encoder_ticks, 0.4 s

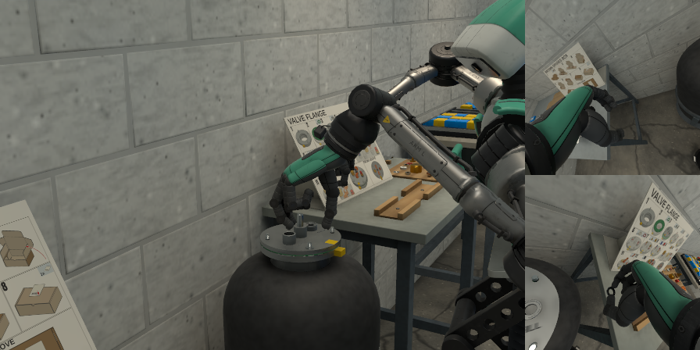R joints 129 46 -127 120 -110 86 -59, 479 -219 109, 0 0 -100, 65 -76 0, 7, tips 18 31 107, 18 61 108, 6 45 63, -10 43 56, -22 42 50. L joints 135 114 -96 137 81 -90 31, 339 400 231, 0 -1 -100, -99 -17 1, 44, tips 15 -17 125, 24 -76 125, 6 -77 125, -10 -40 66, -22 -39 60. Torso joints 253. Base. Camera 8 1310 567, 40 -88 -26, -91 -40 -3
3512,2574,604,3413,794,3031,1377,7,18,31,107,18,61,108,6,45,63,-10,43,56,-22,42,50,3585,3345,952,3608,2972,1026,2406,44,15,-17,125,24,-76,125,6,-77,125,-10,-40,66,-22,-39,60,253,0,0,2048

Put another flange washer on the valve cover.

3513,2578,603,3415,793,3030,1376,0,18,35,105,19,56,106,6,44,63,-10,43,56,-21,41,51,3585,3343,953,3610,2972,1024,2408,44,15,-17,125,24,-76,125,6,-77,125,-10,-40,67,-21,-40,59,253,4,58,2071
